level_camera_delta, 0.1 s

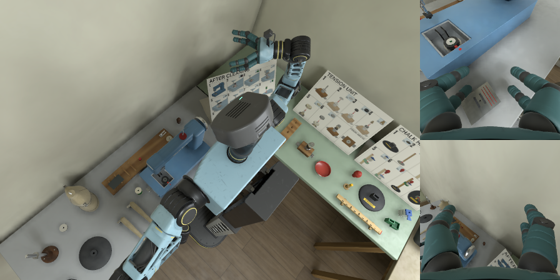R 167 675 628, -95 28 12, 9 -10 99, 112, tips 19 -66 131, 19 66 131, -19 66 131, -19 -66 131. L 7 1243 207, -1 65 76, 100 0 2, 64, tips 19 40 124, 19 -40 124, -19 -40 124, -19 40 124. Base. Camera 1290, 11 92 38, 99 -12 0

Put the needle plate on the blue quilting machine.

R500500500 L493501494503474501501t500500501i500500500m500500500r500501501 B500500500
